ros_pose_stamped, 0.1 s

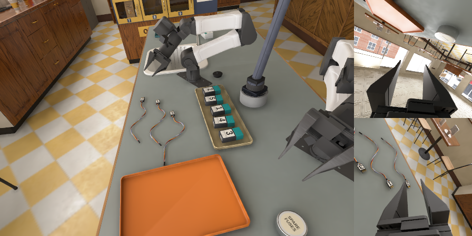R 277 -296 959, 84 6 -54, 44 -65 62, 36. L 263 306 956, 95 -8 -31, -1 96 -26, 57. Camera 579 402 1341, -37 -66 -65, -81 57 -12
right_pose: {position: {x: 0.2768, y: -0.2958, z: 0.9590}, orientation: {x: 0.791, y: 0.378, z: 0.447, w: 0.178}}
right_gripper: {position: 0.0360}
left_pose: {position: {x: 0.2630, y: 0.3056, z: 0.9560}, orientation: {x: -0.081, y: 0.804, z: -0.106, w: 0.580}}
left_gripper: {position: 0.0570}

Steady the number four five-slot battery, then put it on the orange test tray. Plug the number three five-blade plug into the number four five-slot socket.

right_pose: {position: {x: 0.2745, y: -0.2779, z: 0.9661}, orientation: {x: 0.752, y: 0.489, z: 0.405, w: 0.175}}
left_pose: {position: {x: 0.2637, y: 0.2849, z: 0.9475}, orientation: {x: -0.078, y: 0.833, z: -0.138, w: 0.530}}
